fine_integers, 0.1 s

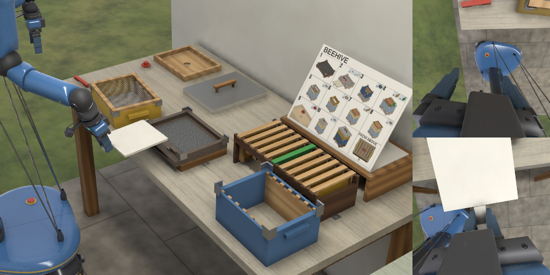R 319 -419 119, 33 9 -94, 26 -96 0, 23. L 214 228 238, 0 1 -100, 0 -100 -1, 94. Base. Camera -107 -2289 1381, 33 77 -54, 92 -39 1
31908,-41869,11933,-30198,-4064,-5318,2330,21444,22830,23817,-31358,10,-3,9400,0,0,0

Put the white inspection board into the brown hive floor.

31956,-42026,11872,-30163,-4054,-5364,0,21477,22658,23854,-31338,9,6,9400,-438,1122,-234
